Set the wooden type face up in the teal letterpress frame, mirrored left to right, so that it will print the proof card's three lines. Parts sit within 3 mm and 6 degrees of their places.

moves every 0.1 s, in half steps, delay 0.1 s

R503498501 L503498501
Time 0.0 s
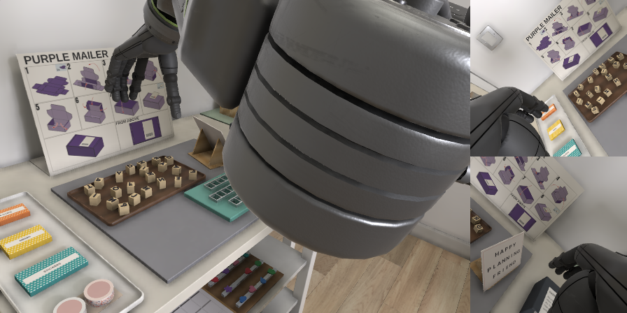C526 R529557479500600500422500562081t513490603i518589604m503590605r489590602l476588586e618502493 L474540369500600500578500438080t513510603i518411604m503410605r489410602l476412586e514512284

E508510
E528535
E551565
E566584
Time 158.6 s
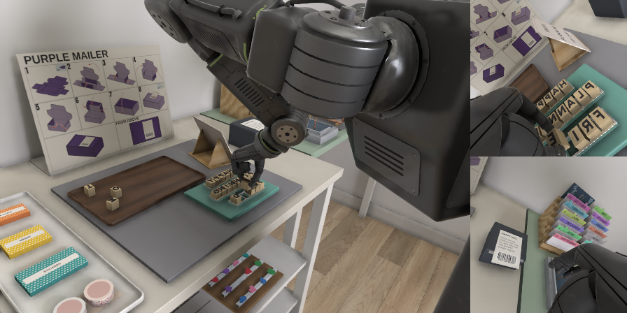C526 R564557489500600500463500593081t513490603i518589604m503590605r489590602l476588586e648502456 L517603428500600500577500436008t513475604i513448605m506462553r492465547l482465543e480509404

L501526499495500507500
L501532499
L500528500
L500522500
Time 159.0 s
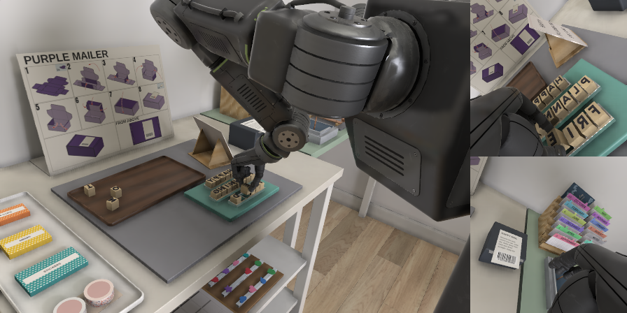C526 R564557489500600500463500593081t513490603i518589604m503590605r489590602l476588586e648502456 L517606428498600498577501436008t513475604i513448605m506462553r492465547l482465543e482511406

L499516499
L500510497
L500506497
hold
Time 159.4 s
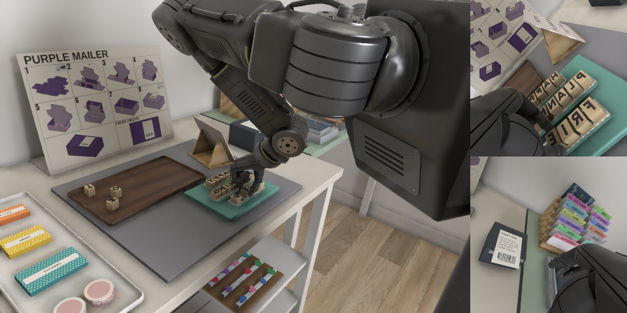C526 R564557489500600500463500593081t513490603i518589604m503590605r489590602l476588586e648502456 L517609428497600498577501436008t513475604i513448605m506462553r492465547l482465543e482514407

hold
hold
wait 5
Lt500493498i501507498
Lt499500500i500501500
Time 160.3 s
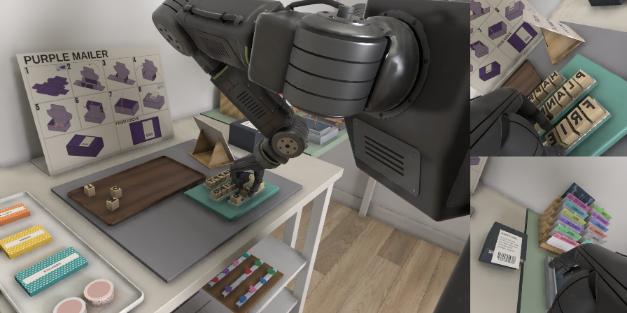C526 R564557489500600500463500593081t513490603i518589604m503590605r489590602l476588586e648502456 L517609428497600498577501436008t513475604i513448605m506462553r492465547l482465543e482514407

Lt500501500i500499500
Lt500501500i500498500
L500496497t501502500i500498500
L500492497t501503500i500497500
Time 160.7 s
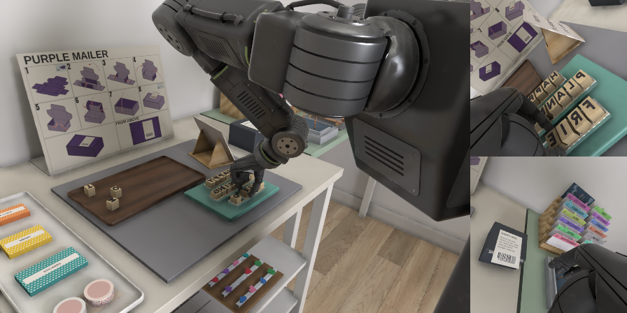C526 R564557489500600500463500593081t513490603i518589604m503590605r489590602l476588586e648502456 L517609428497600498577501436010t512477605i513446606m506462553r492465547l482465543e482514407

L499480499e497480497
L494468497499502499500t500501500i500498500m500501504r500501503l500502502e492464491
L476464492495512494500m500502506l500501502
L451466488489526488500m499502506r500501506l500502505
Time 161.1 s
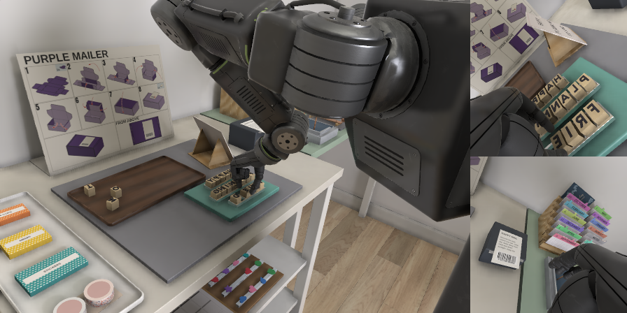C526 R564557489500600500463500593081t513490603i518589604m503590605r489590602l476588586e648502456 L516606428498600498577500436014t513480605i513443606m506463555r492466549l482466544e482512406

L410474479482546484500m499500505l500501503e389460374
L379480472480564481500m499500504l500500501e359482312
L357488463482578484500m500500502r500500502l501500501e359512268
L347492461486584488500m500500502r500500502e389530259
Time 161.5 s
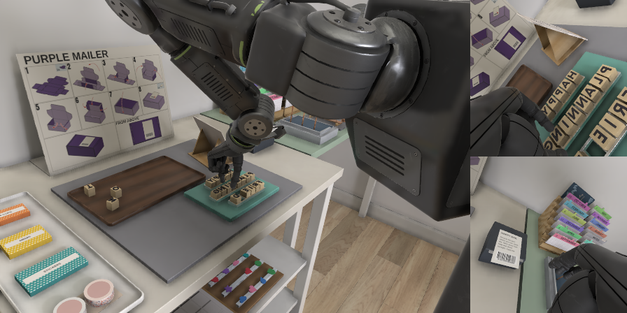C526 R565558489500600500463500593081t513490603i518589604m503590605r489590602l476588586e648502456 L502602425505599487558487420014t513479605i513442606m505464561r492466553l481467547e467505390

L346496460493586493500e426542269
L347498461497586497500l500500501e460546303
L356498462504584499500l500500501e484544341
L363498463510580499500l500500502e497542372
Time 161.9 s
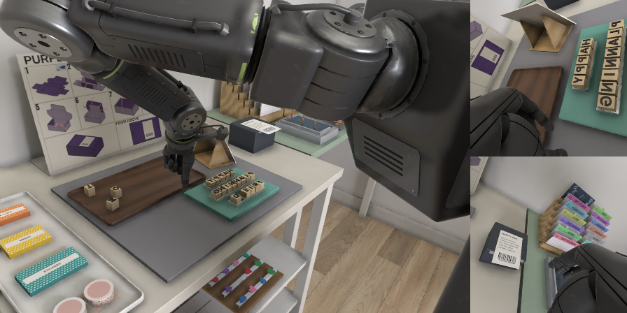C526 R564557489500600500463500593081t513490603i518589604m503590605r489590602l476588586e648502456 L481602419503598480520480404014t513479605i513442606m505464562r492466555l482467548e452510353

L368500466514574498500e501544401
L374504467519570497500e506542432
Re499504501 L380510467523568495500e504538461
L398514472526560493500e503528489
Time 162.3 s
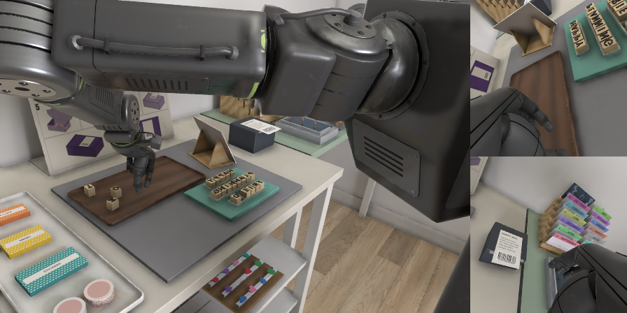C526 R564557489500600500463500593081t513490603i518589604m503590605r489590602l476588586e648502456 L459603414498599485479485403014t513479605i513442606m505464562r492466555l482467550e452517335

L420518478524548491500e501524507
L451514488520530492500
L476508495
hold
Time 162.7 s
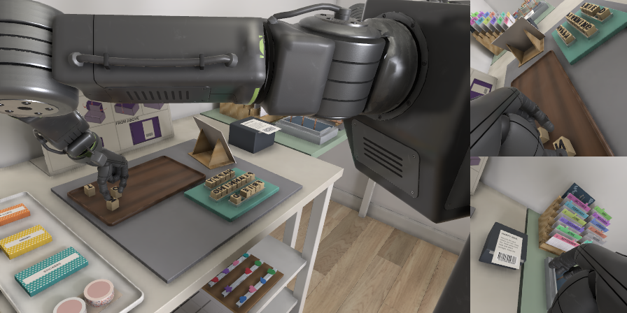C526 R564557489500600500463500593081t513490603i518589604m503590605r489590602l476588586e648502456 L444606410500600498452499412014t513479605i513442606m505464562r492466555l482467550e452521333

hold
hold
hold
L503512500500500503500
L501524501
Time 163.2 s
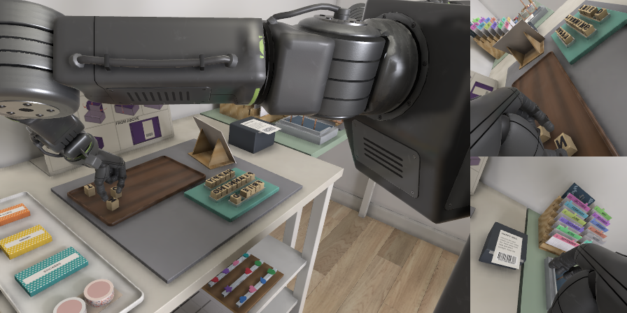C526 R564557489500600500463500593081t513490603i518589604m503590605r489590602l476588586e648503456 L443606410501600500450500413014t513479605i513442606m505464562r492466555l482467550e452522334

L503530500
L503526500
L503516500
hold
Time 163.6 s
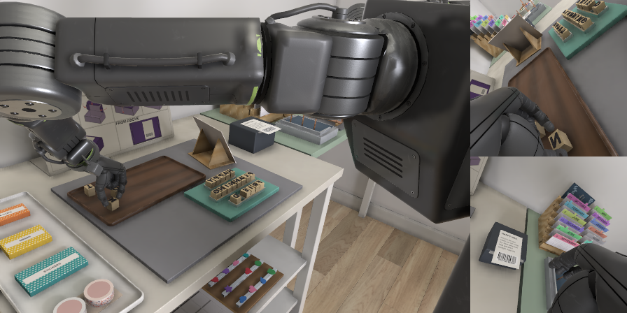C526 R564557489500600500463500593081t513490603i518589604m503590605r489590602l476588586e648503456 L443610411500600500451500413014t513479605i513442606m505464562r492466555l482467550e452523336

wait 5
L504498499
hold
hold
hold
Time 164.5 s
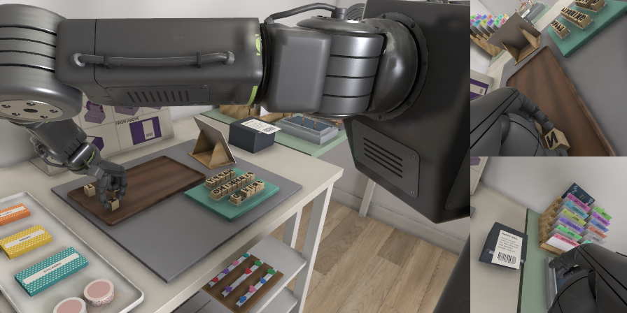C526 R564557489500600500463500593081t513490603i518589604m503590605r489590602l476588586e648503456 L443611411499600500450500413014t513479605i513442606m505464562r492466555l482467550e452523337

Lt500497500i500504500
Lt499495500i500507500
L503496500t499495500
Lt500495500i501507500
Lt501496499i501506498
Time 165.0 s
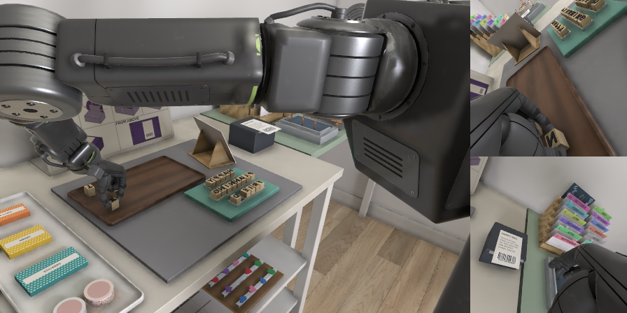C526 R564557489500600500463500593081t513490603i518589604m503590605r489590602l476588586e648503456 L443611411499600500450500413009t512476605i513446606m505464563r492466555l482467550e452523337

L503496497t501492497i501510496m500500498r500500498l500500498
L503490497t502487496i502513495m500500497
L503480497r500500497l501500498
L501466499t501487496i502511496m500500497l501500498
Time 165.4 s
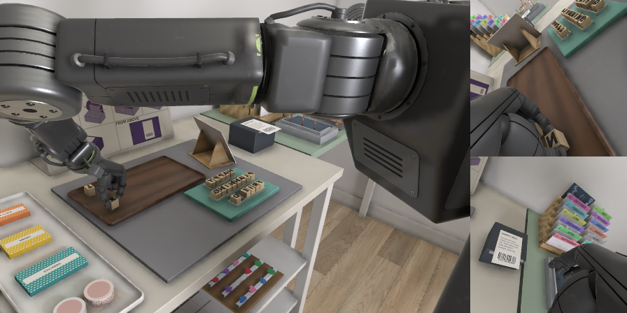C526 R564557489500600500463500593081t513490603i518589604m503590605r489590602l476588586e648503456 L443611411500600500451500413008t513476604i513449605m505464561r492466554l482467548e452523336

L506452500500504500500m500500497r500500498
L524450505494516505500r500500498l500500498
L551452511487532509500m500500497r500500498l500500498
L587462518482558516500
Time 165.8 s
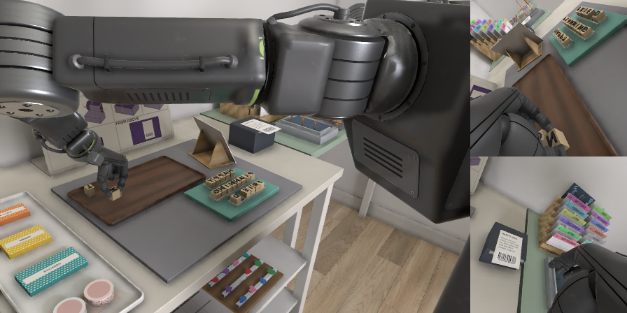C526 R564557489500600500463500593081t513490603i518589604m503590605r489590602l476588586e648503456 L445604411498600499447498415007t513476604i513448605m505463557r492466551l482467546e452522334

L619472523481580518500t501488497m500500497r500500498l500500498
L641484526484596518500
L650492527488604516500
L653496525494608511500m500499498r500499499l500499499
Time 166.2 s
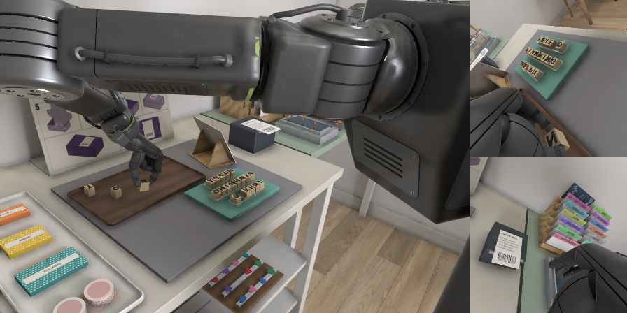C526 R564557489500600500463500593081t513490603i518589604m503590605r489590602l476588586e648503456 L463600415486599492417484446007t513476604i513448605m505463554r492467549l482467544e452520340

L653496525497608506500
L655498523499608496500
L653500525498606489500
L650504525495606480500r500499499l500499499
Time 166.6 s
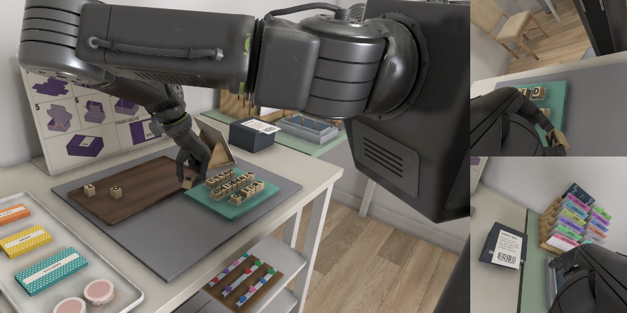C526 R564557489500600500463500593081t513490603i518589604m503590605r489590602l476588586e648502456 L487600419481598500402481502008t513476604i513448605m505462553r492466548l482466543e452519357

L645506524491604476500e551524641
L621512522490586474500e554528624
L593516518488566475500
L556514508491540484500r499499499
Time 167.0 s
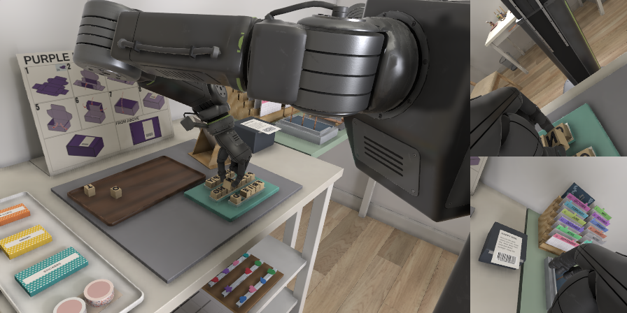C526 R564557489500600500463500593081t513490603i518589604m503590605r489590602l476588586e648502456 L508601424494600503416494553008t513476604i513448605m505462553r492465547l482465543e459522378

hold
L510502499499506496500
hold
hold
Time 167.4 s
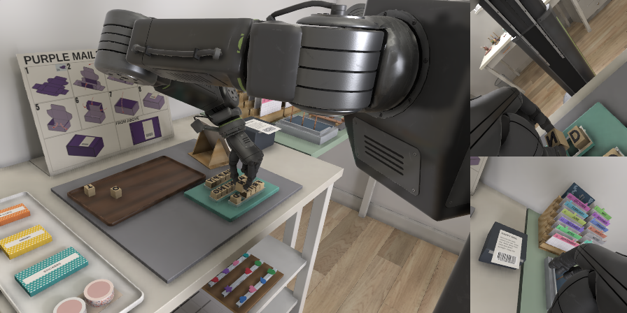C526 R564557489500600500463500593081t513490603i518589604m503590605r489590602l476588586e648502456 L514603424500600500423500564008t513476604i513448605m505462553r491464547l482465543e463525386

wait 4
L500500497
hold
L500500497
hold
hold
L502514496503498500500
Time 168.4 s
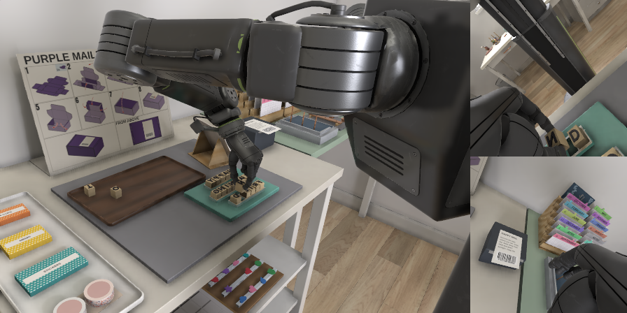C526 R564557489500600500463500593081t513490603i518589604m503590605r489590602l476588586e648502456 L514603424500600500423500563008t513476604i513448605m505462553r491464547l482465543e463526386

L503528494506496500500
L503534494
L502528496
L500522497
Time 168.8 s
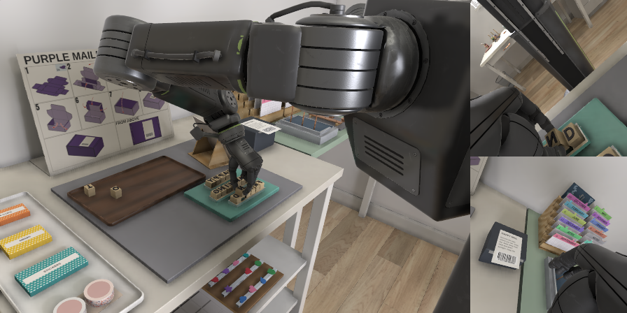C526 R564557489500600500463500593081t513490603i518589604m503590605r489590602l476588586e648502456 L514607424500600502422499562008t513476604i513448605m505462553r491464547l482465543e463527385

L500518497
hold
Lt502487497i501511497
hold
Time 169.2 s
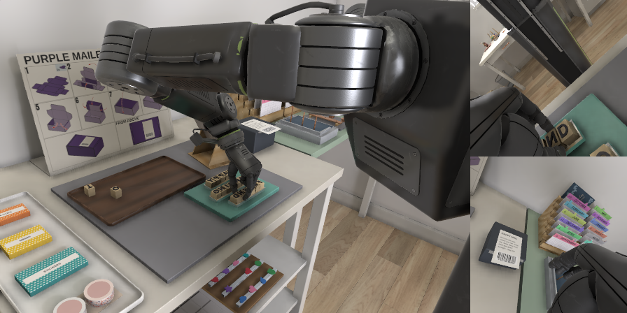C526 R564557489500600500463500593081t513490603i518589604m503590605r489590602l476588586e648502456 L514610424500600502421499562008t513476604i513448605m505462553r491464547l482465543e464529385

hold
hold
Lt502491497i502509497
Lt500497499i500503499
Lt500501500i500499500
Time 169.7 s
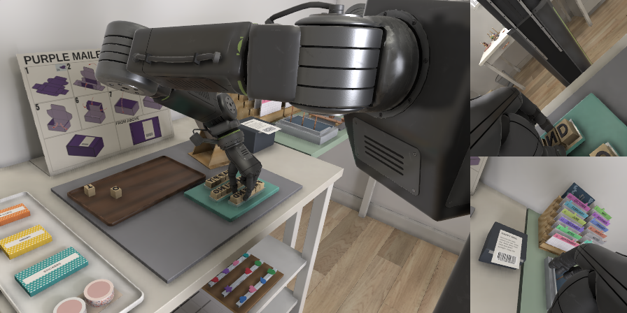C526 R564557489500600500463500593081t513490603i518589604m503590605r489590602l476588586e648502456 L514610424500600502422499562008t513476604i513448606m505462552r491464547l482465543e464529385

Lt500501500
L501498499t500502500i500498500
L501494499t500502500i500498500
L501480499t501504500i500496500
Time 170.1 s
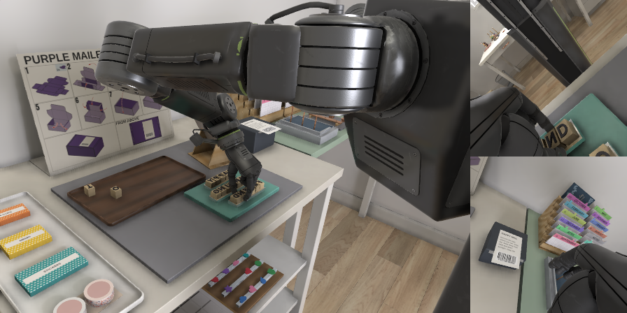C526 R564557489500600500463500593081t513490603i518589604m503590605r489590602l476588586e648502456 L514610424500600502421499562011t513478605i513446606m505462552r491464547l482465543e464529385

L501466499501498501500t500502500i500496500m500501502r500501502l500501502
L499460501505484506500m500500505r500501503l500501503e488470487
L496464504511466515500t500499500i500499500m500500505r500502506l501502505e484464480
L490460512510436523500m500500505r500500504l500501503e477456467
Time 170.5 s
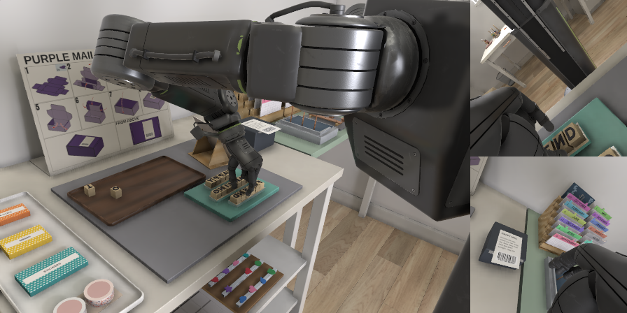C526 R564557489500600500463500593081t513490603i518589604m503590605r489590602l476588586e648502456 L514606424499600503420497560015t513480605i513442606m505463555r491465548l481466544e463527384

L485454519510412526500m500500502r500500502l500500503e477450464
L482448525506396521500m500500502r500500502l500500501e478450458
L479446527504388516500m500500502l501500501e480452458
L476444530500384506500l501500501e482456457
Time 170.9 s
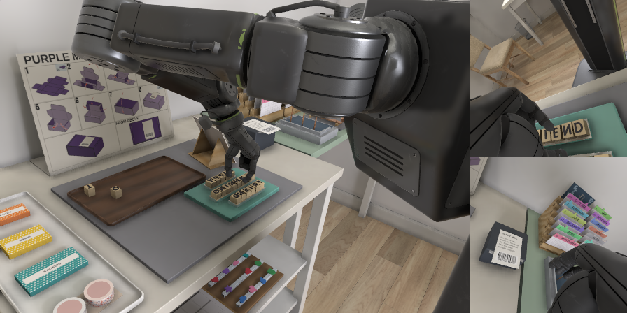C526 R564557489500600500463500593081t513490603i518589604m503590605r489590602l476588586e648502456 L511599427484599505404483523014t513479605i513441606m505463559r491466553l481467548e459519378

L476444530500384494500m500500502r500500502
L473444530504384483500m500500502l500500501
L473446527511388476500
L478454520517406474500
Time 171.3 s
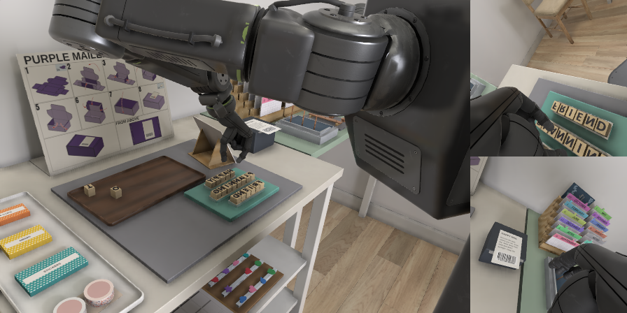C526 R564557489500600500463500593081t513490603i518589604m503590605r489590602l476588586e648502456 L507590432484598494409483461014t513479605i513441606m505463561r491466555l482467549e456513370

L482464513518428475500e487494441
L491478505513456482500e493498463
L497488503
hold
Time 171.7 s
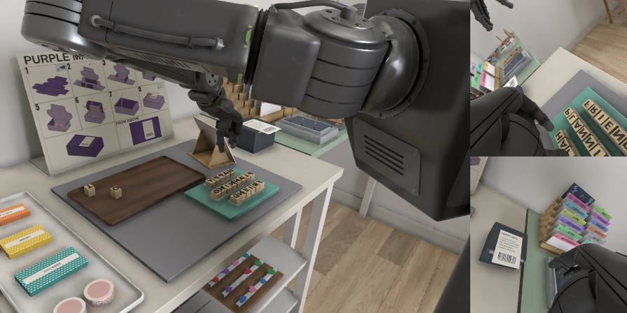C526 R564557489500600500463500593081t513490603i518589604m503590605r489590602l476588586e648502456 L504584435499600499435499424014t513479605i513441606m505463562r491466555l482467549e453512360

hold
L501498499
hold
hold
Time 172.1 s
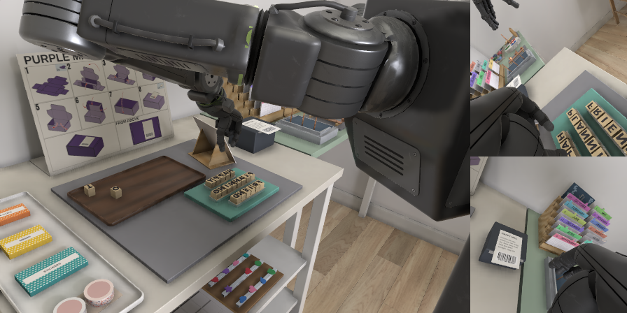C526 R564557489500600500463500593081t513490603i518589604m503590605r489590602l476588586e648502456 L504584435500600500437500422014t513479605i513441606m505463562r491466555l482467549e453512359

hold
hold
hold
hold
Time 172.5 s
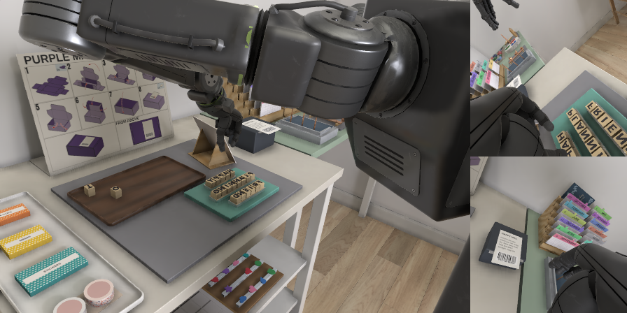C526 R564557489500600500463500593081t513490603i518589604m503590605r489590602l476588586e648502456 L504584435500600500437500423014t513479605i513441606m505463562r491466555l482467549e453512359

done
